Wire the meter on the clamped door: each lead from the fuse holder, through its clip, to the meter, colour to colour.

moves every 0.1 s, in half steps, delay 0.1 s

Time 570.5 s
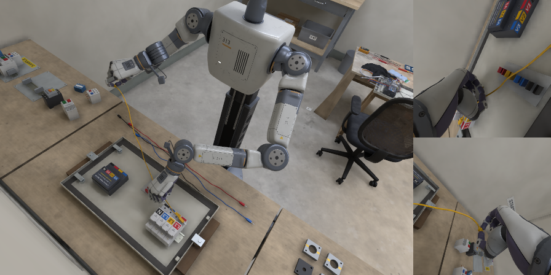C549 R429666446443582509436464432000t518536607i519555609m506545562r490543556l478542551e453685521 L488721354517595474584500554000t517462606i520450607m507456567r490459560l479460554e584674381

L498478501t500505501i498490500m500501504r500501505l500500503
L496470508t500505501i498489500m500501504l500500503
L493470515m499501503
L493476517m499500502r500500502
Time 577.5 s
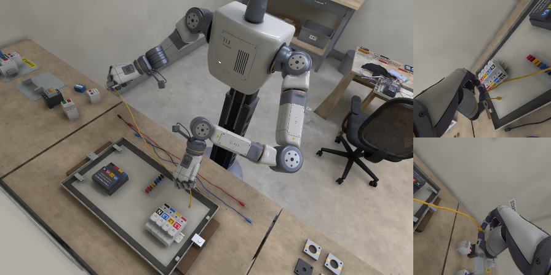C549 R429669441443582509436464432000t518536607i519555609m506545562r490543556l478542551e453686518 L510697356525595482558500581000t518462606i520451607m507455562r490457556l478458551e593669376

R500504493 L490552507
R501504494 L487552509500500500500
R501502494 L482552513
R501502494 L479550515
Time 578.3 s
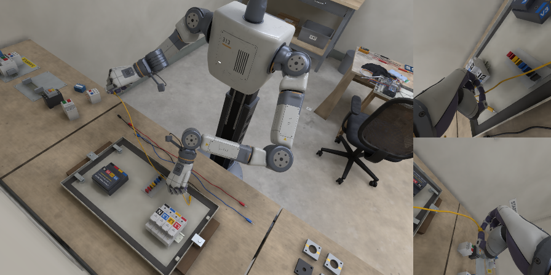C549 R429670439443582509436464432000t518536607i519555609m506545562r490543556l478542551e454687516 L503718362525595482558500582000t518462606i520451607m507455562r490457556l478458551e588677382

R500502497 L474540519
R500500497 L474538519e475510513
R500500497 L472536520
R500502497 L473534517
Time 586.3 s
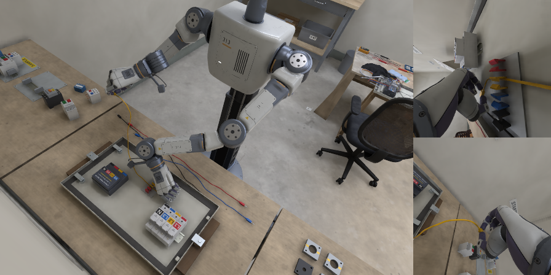C549 R430670438443582509436464432000t515536607i519555609m506545562r490543556l478542551e454687516 L499729366561579506490500599005t517468606i518438608m506457574r490460566l479461560e546665396

L500496500t500495500i500505500
Rt506523485 Le500492493
hold
Lt500498500i500503500
Lt501494496i502508495m500500499r500500499l500499499
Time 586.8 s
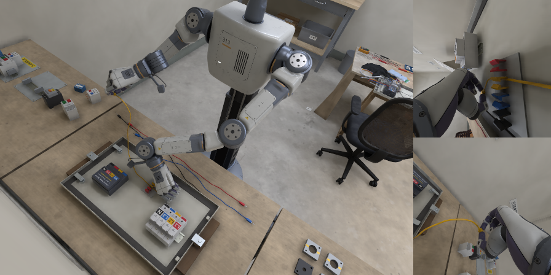C549 R429670438443582509436464432000t517536607i519555608m506545562r490543556l478542551e454687515 L500729366561579507490500599000t517464607i518442608m506457574r490460566l479461560e546664395

Lt502486490i503516489m500500497r500500497l501500497
Lt503479484i505521483m500500497l501500497
Lt503479485i504520484m500500497r500500497l501499497
Lt504478485i504522484m500500497r500500497l501500497
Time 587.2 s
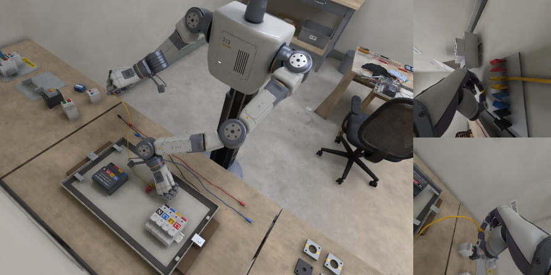C549 R429670438443582509436464432000t518535607i519555608m506545562r490543556l478542551e454687515 L500729366561579507490500599000t517463606i519444607m506457571r490460563l479461557e546664395

Lm500500497r500500497l500500498
Lt504478484m500500497r500500497l500500498
Li505522483m500500497r500500497l500500498
L500498500
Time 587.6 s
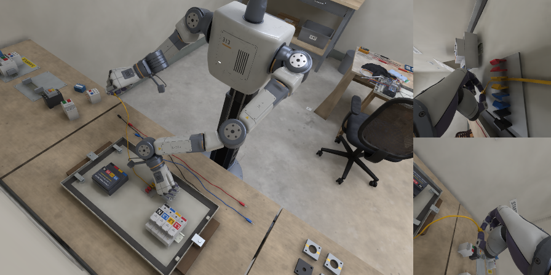C549 R429670438443582509436464432000t518535607i519555608m506545562r490543556l478542551e454687516 L500729366561579507490500599000t517463606i519444608m506456567r490460560l479460554e546664395

R500496500 L500490500m500500497r500499498l500499498
R498494501498500501500 L502478499e506488484
R497490500t503524484i505478481 L500460500e506474474
R497486500496502501500 L500446497498498504500m500499499r499499499l500499499e510464463
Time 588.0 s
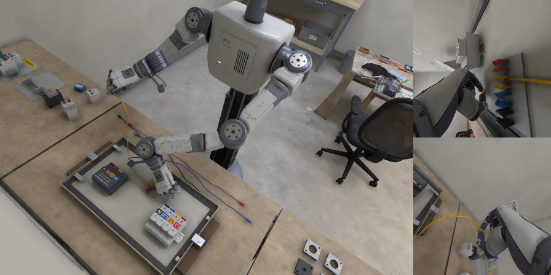C549 R429670438443582509436463432000t518535607i519555608m506545562r490543556l478542551e454687515 L500726366561579506490500599000t517463606i519444608m506456564r491459557l479460552e547662392

R496482501494502502500 L504438492493494515500e527458448
R496480501494502502500 L510440483487492529500e546454434
R496478501494502502500 L517444476481486548500m500499499r500499499l500499500e575464426
R496476498494502502500 L522450469474482563500e597482430
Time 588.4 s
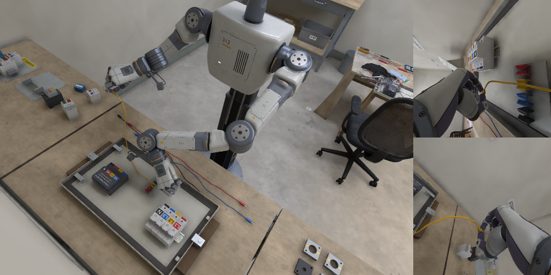C549 R428666438442581506436460435000t518535607i519555608m506545562r490543556l478542551e453686514 L500714363545589502484506599000t517463606i519444608m506455563r490458556l478458551e556654380

R496476498494502502500 L526454464469480574500e610500440
R494476499494502502500 L524458461467480578500e610508455
R496478501494502502500 L520470459469480577500
R494480502494502502500 L517482456469478577500
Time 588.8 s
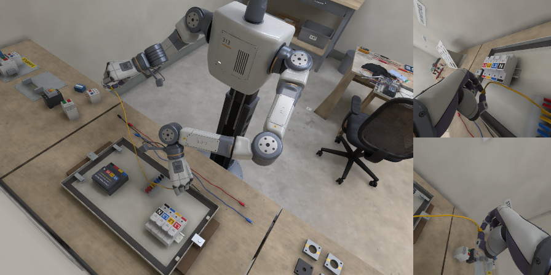C549 R427661438441581504435456438000t518535607i519555608m506545562r490543556l478542551e452685512 L503706355496599484466514593000t517463606i519444608m506455562r490458556l478458551e577655371

R494480502494502502500 L513492449467478578500
R494480499494502502500 L510502446467480578500
R496480498 L509510447470482571500
R496482501497502502500 L506516454473484562500e550550525
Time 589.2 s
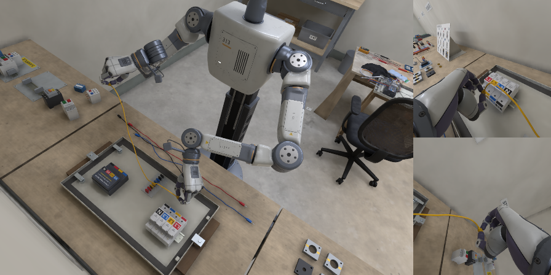C549 R426657438441580501435453440000t518535607i519555608m506545562r490543556l478542551e451685510 L504705343452579461447510584000t517463606i519444608m506455562r490458556l478458551e594662371

R496486501497502502500 L499524464480488544500e528554532
R496492501496502501500 L496532474489492525500e512552533
R497496500 L494528485e500536524
R498498501 L494522492e497524517
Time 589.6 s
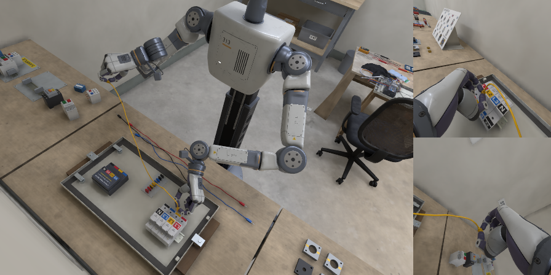C549 R425655438440580500435451442000t518535607i519555608m506545562r490543556l478542551e451684509 L503709337440563451440505580000t517463606i519444608m506455562r490458556l478458551e597672377

R500498500 L498512497
hold
L500498500498500501500
hold
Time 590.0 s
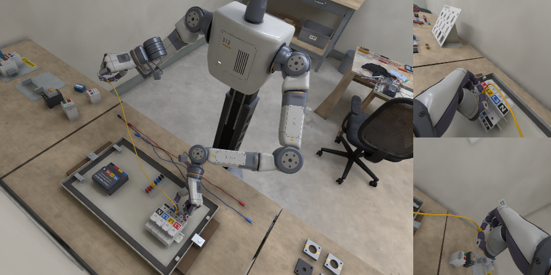C549 R425655438440580500435451442000t518535607i519555608m506545562r490543556l478542551e451684509 L502711337440563450440505580000t517463606i519444608m506455562r490458556l478458551e597673378

L500500500
hold
hold
hold
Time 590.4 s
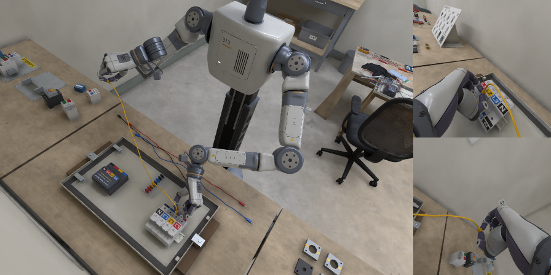C549 R425655438440580500435451442000t518535607i519555608m506545562r490543556l478542551e451684509 L502711337440562450440506580000t517463606i519444608m506455562r490458556l478458551e597673378

hold
hold
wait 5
L502506499
L502514499e501514512
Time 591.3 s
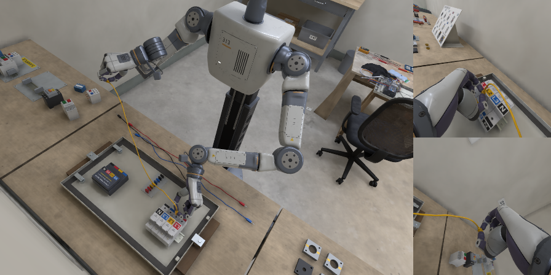C549 R425655438440580500435451442000t518535607i519555608m506545562r490543556l478542551e451684509 L503711337440562450440506580000t517463606i519444608m506455562r490458556l478458551e597673378

L502518499e502520516
L500514500e502520516
L498512501
L500514500
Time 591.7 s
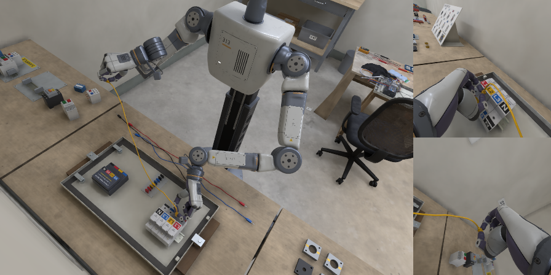C549 R425655438440580500435451442000t518535607i519555608m506545562r490543556l478542551e451684509 L503714337440562450440506580000t517463606i519444608m506455562r490458556l478458551e598677381

Rt503524483 L500512500
hold
L500508500502500499500
hold
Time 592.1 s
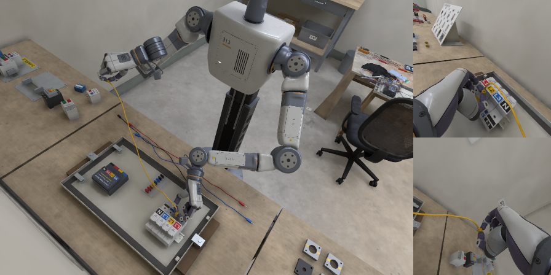C549 R426655438440580500435451442000t518535607i519555608m506545562r490543556l478542551e451684509 L503714337440562450440505580000t519463606i519444608m506455562r490458556l478458551e598677381

L499506498
L499508498
L499514498
L499518498
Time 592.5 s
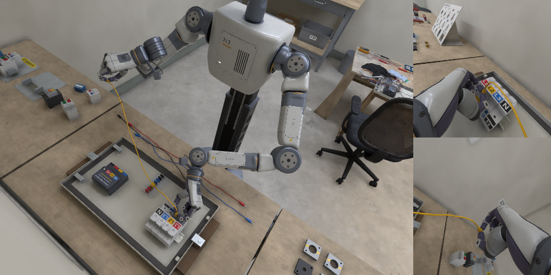C549 R426655438440580500435451442000t518535607i519555608m506545562r490543556l478542551e451684509 L503715337440562450440505580000t519463606i519444608m506455562r490458556l478458551e598677381

L499520498
L499522498
L499526498
L499528498
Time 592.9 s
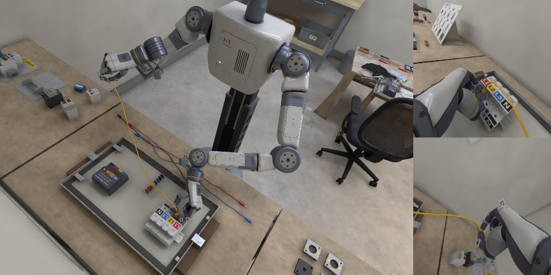C549 R426655438440580500435451442000t518535607i519555608m506545562r490543556l478542551e451684509 L503717336440562450440506580000t521463606i519444608m506455562r490458556l478458551e597678382

L499526498
L500522500e498512511
hold
hold
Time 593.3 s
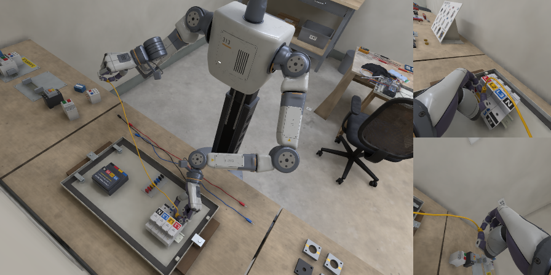C549 R426655438440580500435451442000t518535607i519555608m506545562r490543556l478542551e451684509 L503719336440562450440506580000t521463606i519444608m506455562r490458556l478458551e597679383

hold
L500508500t500488493i503512493
L500506500t500500501i500501500
L500504500t500502500i500498500
L499498498t500504500i499496500
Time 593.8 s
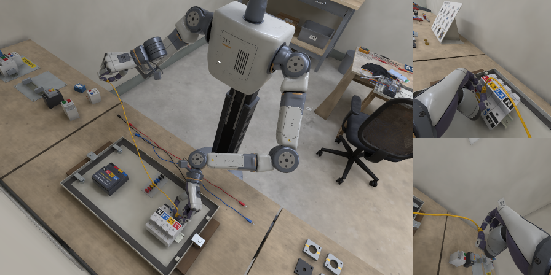C549 R425655438440580500435451442000t518535607i519555608m506545562r490543556l478542551e451684509 L503719336440563450440505580001t521465606i518443608m506455562r490458556l478458551e597679383

L498482497i500497500
L495464494t497498500i500501500m500502512r500502510l501503509
L495460494t497494498i501506498m500502510r500502508l501503507
L496470495t497496500i500504500m500501509r500501508l501502507
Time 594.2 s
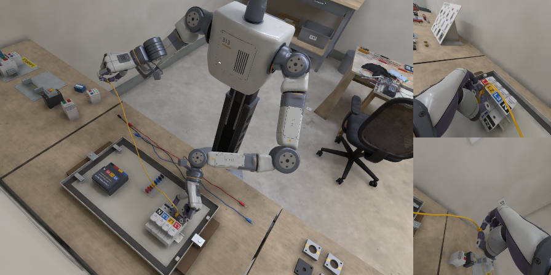C549 R425655438440580500435451442000t518535607i519555608m506545562r490543556l478542551e451684509 L502714335440563451440505580000t518465606i519443608m506457571r490460563l479461557e597678382

Rt503524482i505478482 L499484498t499502500
L499496498t500499499i500502499r500500501l500500501
L500510500t501495497i501505497m500500498r500500497l500500498
L500520500t501491496i502508495m500500497l501500497
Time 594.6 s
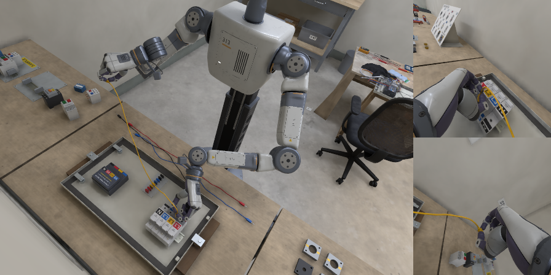C549 R425655438440580500435451442000t519536607i519555608m506545562r490543556l478542551e451684509 L502712335440563450440505580000t518463605i519446607m506457573r490460565l479461559e597678382

L501524502t500497502i500503501m500499501r500500501l500500501
L501528502t499502502i499499502l500500502
L501534502t499499500i500502500m500500501r500500501l500499500e498504504
L502540499t499495498i501506497m500500497r500500497l501500497
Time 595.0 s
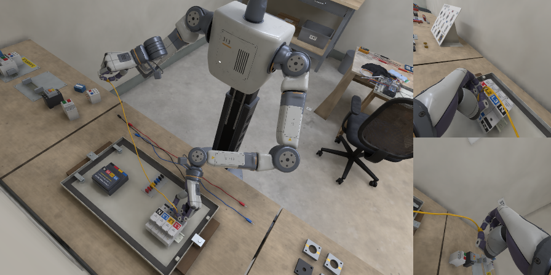C549 R426654439440580500435451442000t519536607i519555608m506545562r490543556l478542551e451684509 L502713335439562450440506580000t519461604i519447606m506456573r490460566l479461559e597678382

Lt499493498i501507497l501500497
L503530500t499493498m500500497r500500497l501500497
Lm500500497r500500497
Lm500500497l500500498
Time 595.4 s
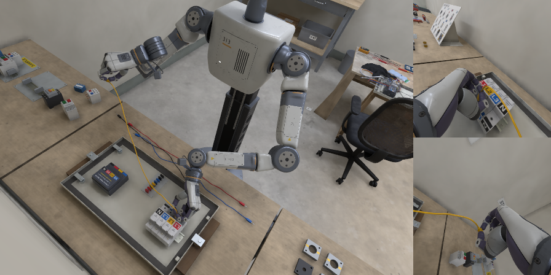C549 R426655439440580500435451442000t519536607i519555608m506545562r490543556l478542551e451684509 L501714335439561450440506580000t520461603i519448605m507456569r490460561l479461555e596678382

Lm500500497r500500497l500500498
L503524500
L502508499m500500497r500499497l500499498
L500500500t499494498i501505498m500500498r500499499
Lt499499500i500500499m500500502r500500502l500500502
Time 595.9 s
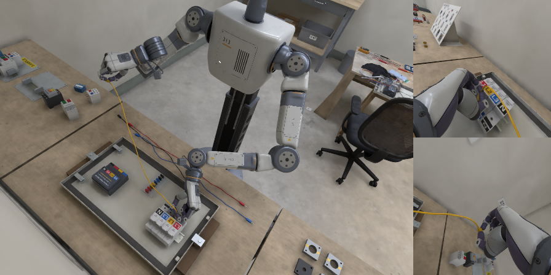C549 R425655438440580500435451442000t519536607i519555608m506545562r490543556l478542551e451684509 L501714335440563451440506580000t519461604i519448606m507456565r490459558l479460552e596678382

Lt499504502i499494501m500500505r500501506l500501506
Lt499507502i499491501
L502502499t499508503i499491502
Lt498506502i499496501m500500502r500500502l500500502
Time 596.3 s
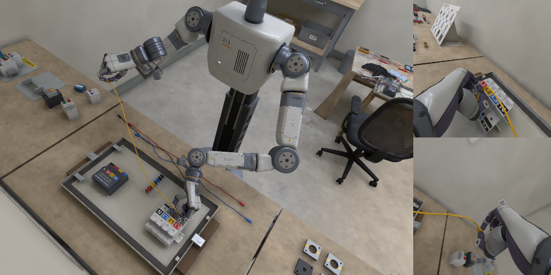C549 R425655438440580500435451442000t519536607i519555608m506545562r490543556l478542551e451684509 L501714335440563450440506580001t519465605i518441607m507456570r491460563l479461558e597678382

R499500498 L503500500m499500505
R498496501 L509498509t499500500r500500502
R496488505 L520494520500502500500m500500502
R495480506 L530486535502508499500e538494495
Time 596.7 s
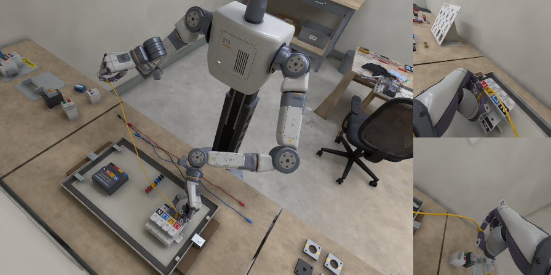C549 R425654438440580500435451442000t519536607i519555608m506545562r490543556l478542551e450684509 L502714336440563451440505580007t517469607i518438608m506457574r491460565l478461559e599678382

R492476506 L532470551504518492500t500499500r500499500e553480484
R489474505 L524448567509536486500
R487474507 L514428581514554478500
R487474507 L504414591517566473500
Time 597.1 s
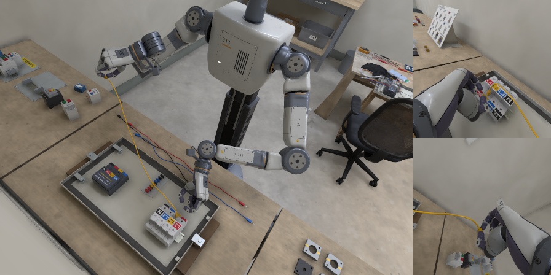C549 R423649439440580500435451442000t519536607i519555608m506545562r490543556l478542551e448681507 L508705350437570468459505591006t517468607i518438608m507457574r491460566l478461559e610672378

R490474507 L488414593518570470500e530432459
R489472505 L464422583516570471500e494432457
R489474505 L431442565517568473500e455444461
R486476505 L395460549517564476500e415456468
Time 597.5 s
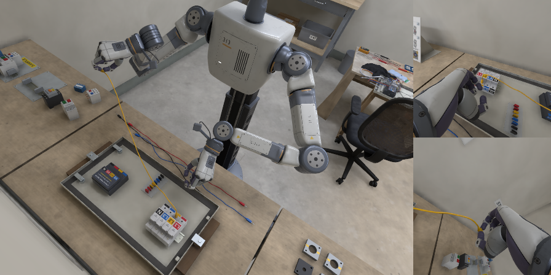C549 R421644440440580500435451442000t519536607i519555608m506545562r490543556l478542551e446678505 L505692366443582500499499600006t517468607i518438608m507457574r491460566l478461559e610660371

R486480505 L371474536515560477500e385464477
R490484503 L366482533514556478500e370462488
R495490504 L381484527513548481500
L412488519509536486500
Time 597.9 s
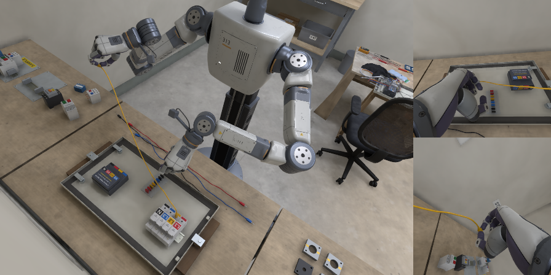C549 R419640441440580500435451442000t519536607i519555608m506545562r490543556l478542551e444676503 L481687375464589529537486592006t517468607i518438608m507457574r491460566l478461559e587653368

L447492511505522494500
hold
L496498501500502500500
hold
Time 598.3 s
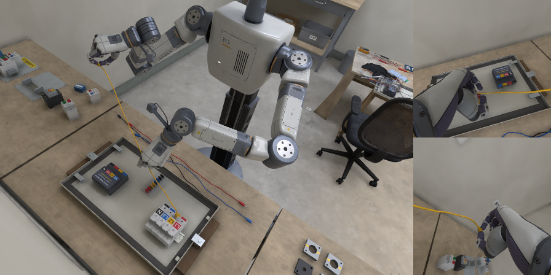C549 R419640441440580500435451442000t519536607i519555608m506545562r490543556l478542551e444676503 L472686377472589536549481585006t517468607i518438608m507457574r491460566l478461559e579651368

hold
L492502506498508504500
L485500511496520508500
L481500514494526509500
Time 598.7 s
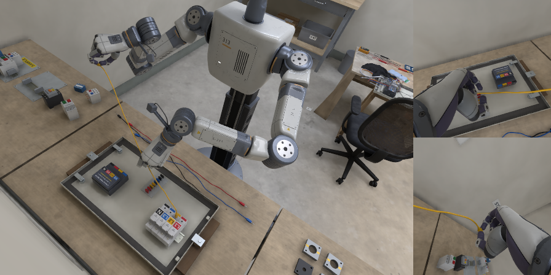C549 R419640441440580500435451442000t519536607i519555608m506545562r490543556l478542551e444676503 L471686378472589536552482584006t517468607i518438608m507457574r491460566l478461559e579652369

L482498513493526510500
L481498514493526510500
L482500513494524509500
L483512514497516507500
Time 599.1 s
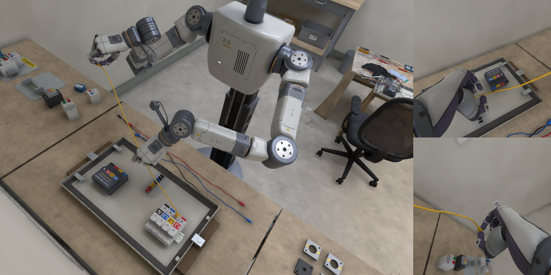C549 R419640441440580500435451442000t519536607i519555608m506545562r490543556l478542551e444676503 L467685381473589537569490572006t517468607i518438608m507457574r491460566l478461559e579652369

L488524514t501496500i501505500
L493522510
L496514505500500500500i500505500
Lt500498500i500505500
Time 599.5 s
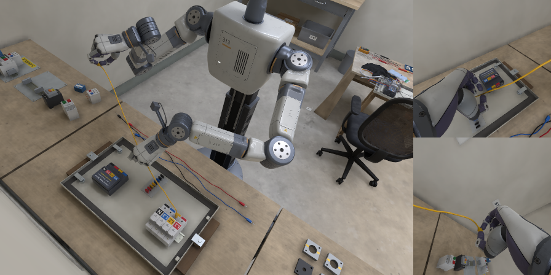C549 R419640441440580500435451442000t519536607i519555608m506545562r490543556l478542551e444676503 L465689383473589538571492570000t518464607i519443608m507457574r491460566l478461559e578654370

Rt501524482 Li501505500
L500500500t500498499i501505499
Lt500497499i501505499
Lt500496500i501505499
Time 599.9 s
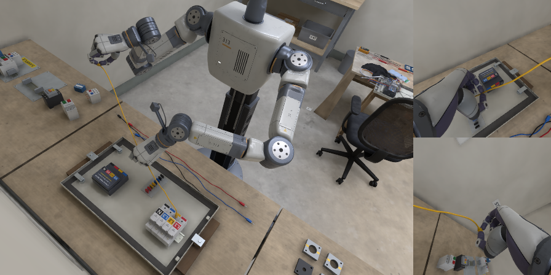C549 R419640441440580500435451442000t519536607i519555608m506545562r490543556l478542551e444676503 L465689383473589538571492570000t518463607i519447608m507457574r491460566l478461559e578655370

hold
Lt500498499i500502499
Lt500497497i500503497
Lt500494496i500506496m500500498r499500498l501500498
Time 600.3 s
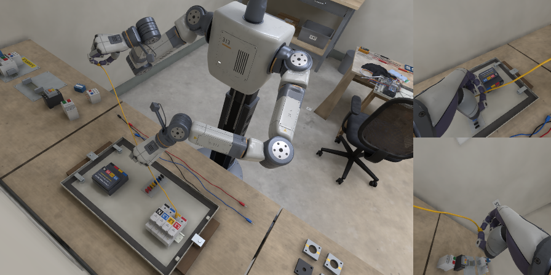C549 R419640441440580500435451442000t518536607i519555608m506545562r490543556l478542551e444676503 L465689383473589538571492570000t518462607i519449608m507457574r490460566l478461559e578655370

Lt500492496i501507495m500500497r500500497
Lm500500497r500500497l501500497
R499506496 L502504499498500497500m500500497r500500497
R496522488 L508512494493498493500m500500497r500500497l501500498
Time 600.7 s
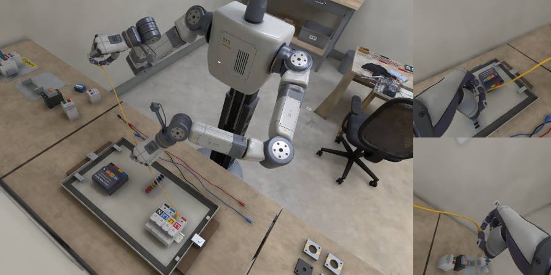C549 R419640441440580500435451442000t518536607i519555608m506545562r490543556l478542551e444676503 L465689383474589537571492570000t518460606i519450607m507457570r490460562l479461556e578655370

R492550476 L515522487485496486500m500500497r500500497l500500498
R487584458e531536532 L526538474475494479500m500500497r500500497l500500498e494486495
R485610445e537540535 L534550468469492471500m500500497l500500498e486484498
R483626436e542542531 L539560462463488465500m500500497r500499497l500499498e481488501
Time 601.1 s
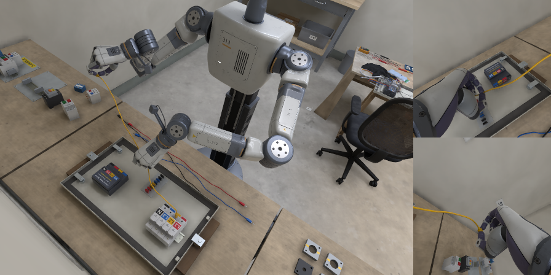C549 R417654434440580500435451442000t518536607i519555609m506545562r490543556l478542551e449682508 L470696378485596523567493574000t518460606i519450607m507456566r491460559l479461554e576652370

R482630434e544540520 L539562462461488464500m500500497l500499498e475494506
R482630434e541534510 L539562462463490465500m500499498e471498508
R483630438e537530503 L537560466464490467500r499499499l500499499e473502510
R482626451e532524507 L531556471470492472500m500499499e474506512
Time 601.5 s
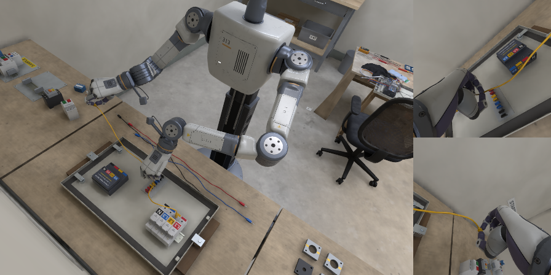C549 R414681421440580501435452442000t518536607i519555609m506545562r490543556l478542551e457689510 L479709369508600497560498580000t518460606i519450607m507456563r490459557l479460552e571652371

R482618471e528520515 L520550480479494481500r499499499l500499499
R480612492e525516524 L512546489r500498499
R482608506e521514529 L506542498495498496500
R483598510e517512527 L503538500499500498500
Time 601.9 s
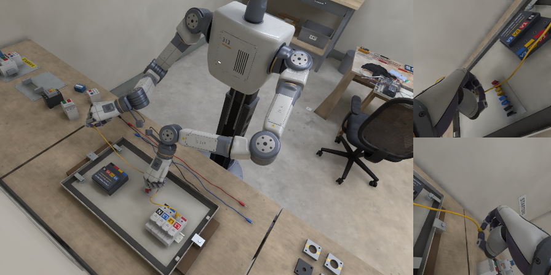C549 R409706418440580500435451442000t518536607i519555608m506545562r490543556l478542551e462693514 L482719366517598488557500582000t518460606i519450607m507455563r490457556l478459551e569655374

R485586511e515508521 L500536500
R489566508 L499534498
R492548506 L500530500
R495534504 L501528502
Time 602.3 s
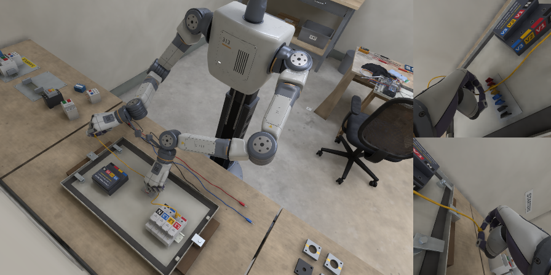C549 R407719420440580500435451442000t518536607i519555608m506545562r490543556l478542551e465694517 L482726366517598488558500582000t518460606i519450607m507455563r490457556l478459551e568658375

R497526502 L500524500
R498516501 L500518500
R498510501 L500512500
L500506500
